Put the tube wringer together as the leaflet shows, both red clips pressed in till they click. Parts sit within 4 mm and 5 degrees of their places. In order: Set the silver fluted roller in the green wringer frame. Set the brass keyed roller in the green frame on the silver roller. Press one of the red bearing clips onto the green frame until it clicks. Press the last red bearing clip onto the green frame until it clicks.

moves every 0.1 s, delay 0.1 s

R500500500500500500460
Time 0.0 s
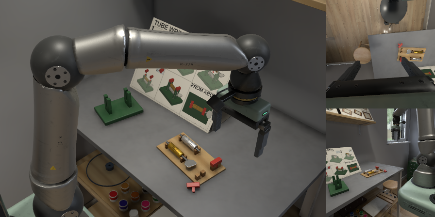C539 R539659415500600499430500571110e450596401

R498506507500496500460
R495514517500491500460
R492522528500486500474
R490528535500482500500
R489531539500480500500
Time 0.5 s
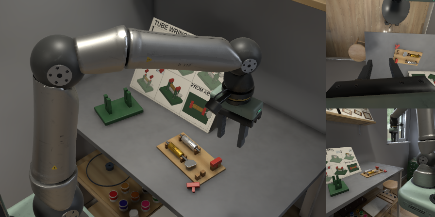C539 R536666424500600499419500559044e449596402

R489531541500479500500
R489530541500479500500
R489530541501479500500
R488529540501479500500
R488530540500479500500
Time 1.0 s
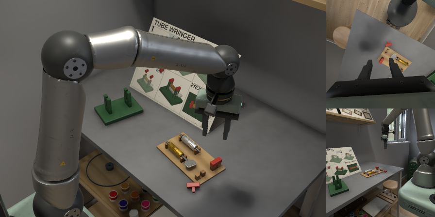C539 R530683447500600500403500522044e452597409

R489530541500479500500
R489530540501480500500
R488531540501480500500
R489531539500479500500
R489532539500479500500
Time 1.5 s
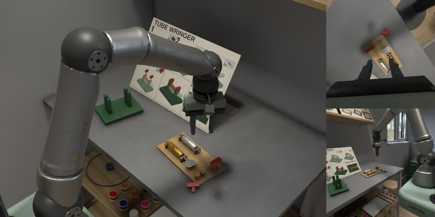C539 R524700469500600499402500483044e459601420

R489533539501480500500
R490535537501480499500
R491537534501479499500
R492535527501482500500
R495531518500488500500
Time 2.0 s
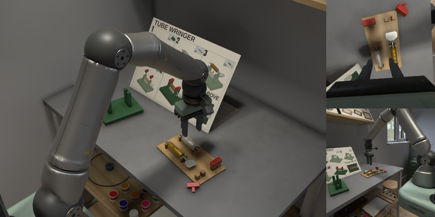C539 R519719490500600500416500446044e467608434

R498521509500494500500
R499509503
hold
hold
R501502499
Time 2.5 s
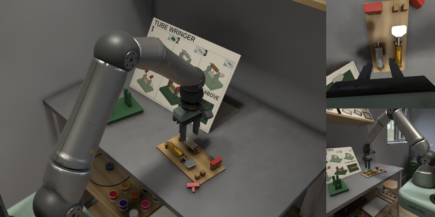C539 R518727493500600500421500439044e471613439

R502512500
R502522501
R502525501
R501522500501500499500
R500513500
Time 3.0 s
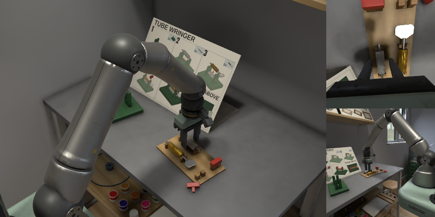C539 R519736493500600500421500439044e474616442

R500503500500500500500
R500500500
R500500500
R500500500500500500460
R500500500500500500460
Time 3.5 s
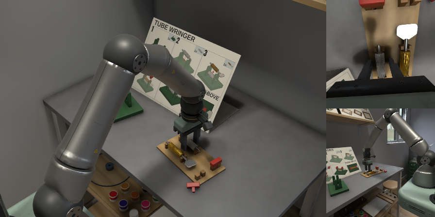C539 R519738493500600500421500439044e475618443

R500500500500500500465
hold
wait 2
R500485500
R498471502500499500500e487488491
R488463509500493500500e482485491
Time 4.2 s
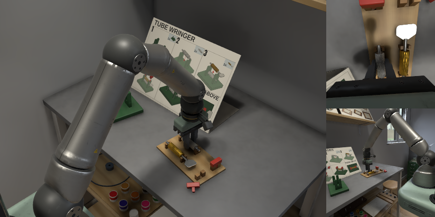C539 R519736493500600500421500439021e474616442

R476463517500486500500
R467469523500479500500
R462477527500475500500
R459483530500474500500
R458486530500473500500
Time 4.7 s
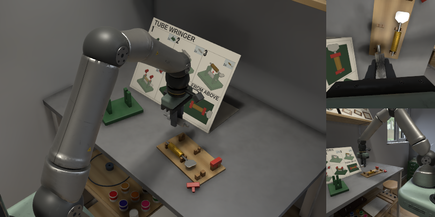C539 R505718503500600501442501418021e464610439

R457488531500473500500
R457490532500474500500
R457493531500474500500
R457495531500473500500
R457497531500473500500
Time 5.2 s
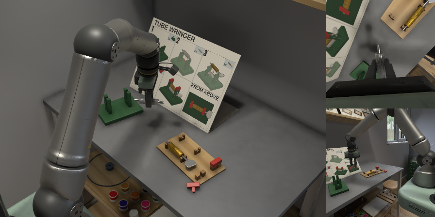C539 R481712521500600500490500400021e459611444

R456500531500474500500
R457505531500474500500
R459509530500475500500e490517524
R468515523500480501500e492516521
R479519515501487501500
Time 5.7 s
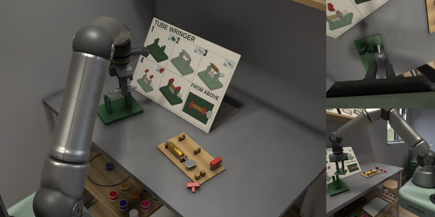C539 R456714539500600500543499410021e454620458

R491513507501494500500
hold
hold
hold
R502500503
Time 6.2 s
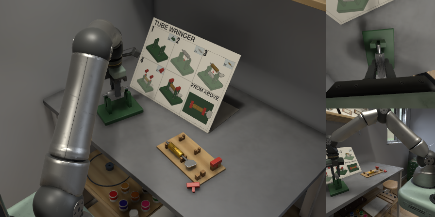C539 R452719542500600500551500414021e454622460

R504500505
R503503503
R501506501
R500510500
R500513500
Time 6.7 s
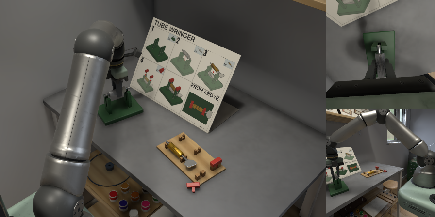C539 R454720543500600500551500414021e454623461

R500517500
R500521500
R500521500
R500518500
R500510500
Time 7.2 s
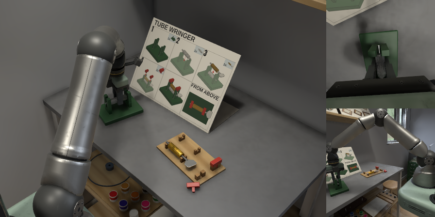C539 R454730543500600500551500414021e455627464

hold
hold
R500500500500500500523
hold
hold
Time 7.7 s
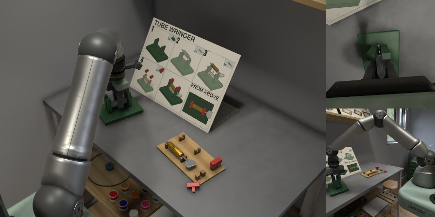C539 R453732543500600500551500414041e455628465

hold
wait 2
R500487499
R501473498500501500500
R506463494500505500500
R512460487500510500500
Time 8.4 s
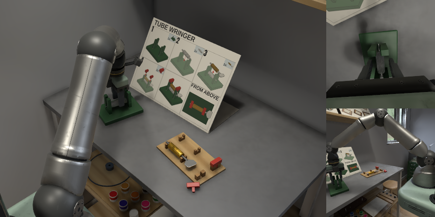C539 R454727543500600500550500413044e455625463

R521464478500517500500
R528472470500522500500
R532481466499523500500
R533486464499523500500
R534491464500524500500
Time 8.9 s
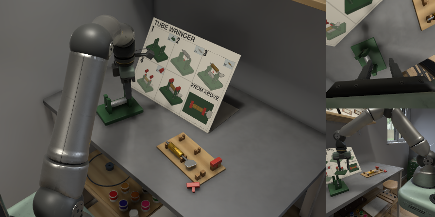C539 R466710530501600500519500402044e455613448

R534495463500524500500
R535498463499524501500
R535501464499524501500
R535504463500523500500
R534507463500523499500
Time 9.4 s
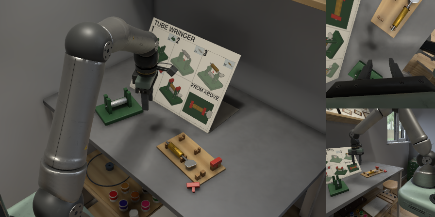C539 R485707509500600500473500404044e457606435

R533511464500524500500e502497491
R533517465499524500500
R530523468499523500500
R526528472500522500500
R518530481500518500500
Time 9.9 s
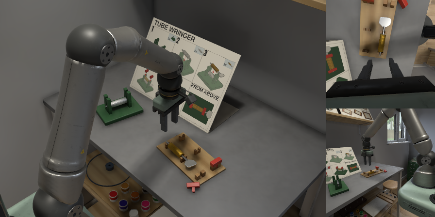C539 R502715490500600500434500425044e459604430

R510527490500511500500
R504516496500505499500
R501505499
R499500500500500500500
hold
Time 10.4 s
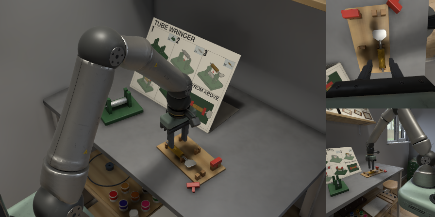C539 R508726484500600500421500439044e464607432

R500502500
R500513499
R500524498
R499526498
R499522500
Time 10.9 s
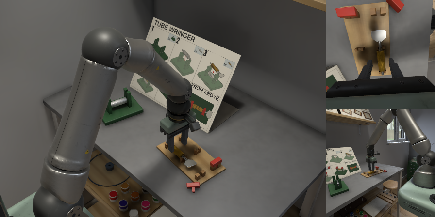C539 R508731483500600500421500439044e466609435

R500513500
R500505500
hold
hold
R500499500500500500460
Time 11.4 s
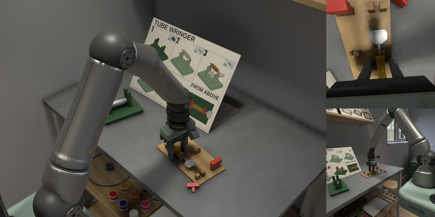C539 R508738483500600500421500439044e469611438

R500499500500500500460
R500500500500500500460
R500500500500500500479
hold
hold
R500486500
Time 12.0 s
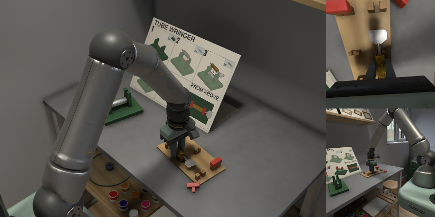C539 R508738483500600500421500439021e468611438

R498471502500502500500
R490462511500509500500
R480462521499516500500
R472468529499524500500
R468476533500529500500
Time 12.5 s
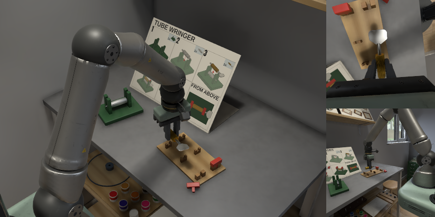C539 R501721490500600500411500454021e461606433

R466482536500531500500
R465485537500531500500
R464488538501531501500
R464491537501531501500
R464492537500531500500e479508520
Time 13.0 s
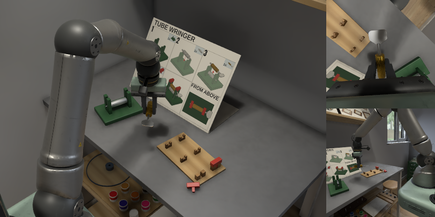C539 R482713510500600500401500512021e450606439

R463494538500531500500
R463497538500531500500
R464499538500531500500
R463503538500531500500
R465508536501530500500
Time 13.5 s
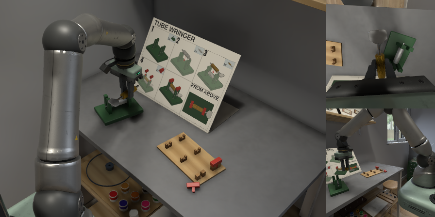C539 R462711531500600500425500566021e439613452

R473514528501524500500
R483518518500516500500
R492512509
R498504503501502500500
hold
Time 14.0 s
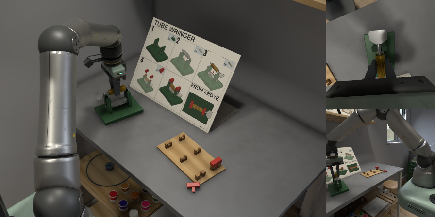C539 R452718542500600500449500586021e432621462

hold
R500503499
R500508499
R500511499
R500513500
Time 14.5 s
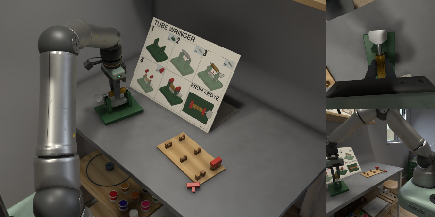C539 R452720542500600500449500586021e432622462

R500514500
R500515500
R500509500
hold
hold
